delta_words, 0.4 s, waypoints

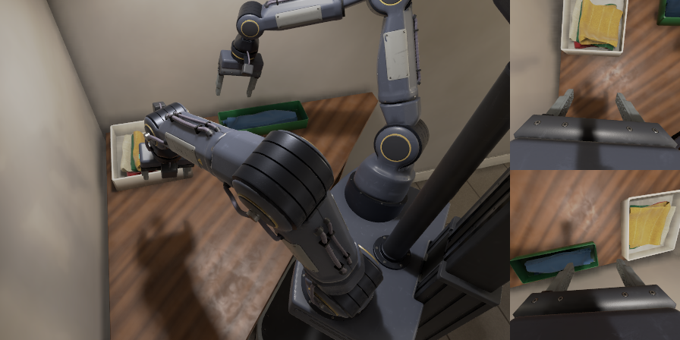R -34 676 821, -20 98 1, -96 -19 -19, 80. L -182 677 522, -21 94 25, 96 14 26, 80. Base. Camera 889, 3 78 62, 100 -4 0

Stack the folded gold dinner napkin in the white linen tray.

R right 75 up 6 away 23 tipnear 4 cw 7 tipleft 2 L right 1 up 6 near 69 tipnear 1 ccw 3 tipright 4 B500500500
